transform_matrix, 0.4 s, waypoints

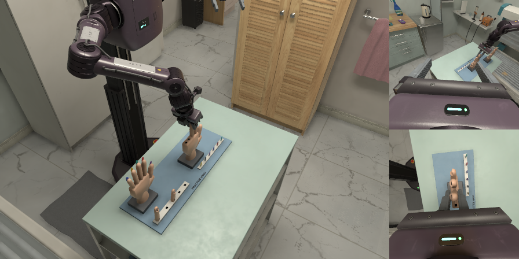R 490 -222 212, 1 34 -94, 100 -4 0, 17. L 416 217 518, 64 -65 -41, -69 -72 5, 110. Base. Camera 968 -987 1107, -36 60 -71, 86 52 0
right matrix: 0.034 0.999 0.012 0.490 0.939 -0.036 0.341 -0.222 0.341 -0.001 -0.940 0.212; gripper: 0.017
left matrix: 0.327 -0.691 0.645 0.416 -0.252 -0.721 -0.645 0.217 0.911 0.048 -0.410 0.518; gripper: 0.110
base: 0.000 0.000 0.000

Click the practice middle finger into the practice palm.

right matrix: 0.035 0.999 0.011 0.489 0.939 -0.036 0.341 -0.220 0.341 -0.001 -0.940 0.197; gripper: 0.000
left matrix: 0.327 -0.691 0.645 0.415 -0.253 -0.721 -0.645 0.217 0.911 0.048 -0.411 0.519
